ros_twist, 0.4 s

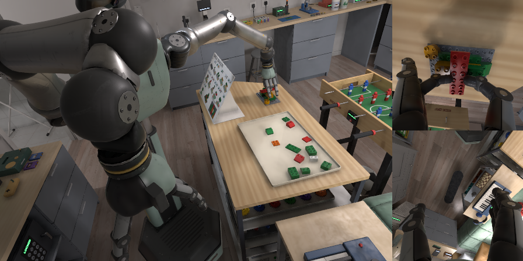R 631 -263 1284, 0 0 -100, 0 100 0, 126, tips 0 -75 145, 23 74 147, 0 74 147, -23 74 147. L 123 823 860, 5 -3 -100, -83 56 -6, 17, tips 0 19 129, 23 -88 141, 0 -16 130, -23 -81 144. Base. Camera 870 -324 1631, -65 47 -60, 68 71 -17

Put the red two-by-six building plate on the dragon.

right_twist: {linear: {x: 0.000, y: -0.001, z: 0.000}, angular: {x: 0.00, y: 0.00, z: 0.00}}
right_gripper: {position: 0.126}
right_thumb: {thumb_x: 0.000, thumb_y: 0.000, thumb_z: 0.000}
right_index: {index_x: 0.000, index_y: 0.000, index_z: 0.000}
right_middle: {middle_x: 0.000, middle_y: 0.000, middle_z: 0.000}
right_ring: {ring_x: 0.000, ring_y: 0.000, ring_z: 0.000}
left_twist: {linear: {x: 0.000, y: -0.001, z: -0.017}, angular: {x: 0.02, y: 0.01, z: 0.00}}
left_gripper: {position: 0.003}
left_thumb: {thumb_x: 0.000, thumb_y: 0.000, thumb_z: 0.000}
left_index: {index_x: 0.000, index_y: 0.002, index_z: 0.002}
left_middle: {middle_x: 0.000, middle_y: 0.000, middle_z: 0.000}
left_ring: {ring_x: 0.000, ring_y: 0.005, ring_z: 0.002}
cmd_vel: {linear: {x: 0.000, y: 0.000}, angular: {z: 0.000}}
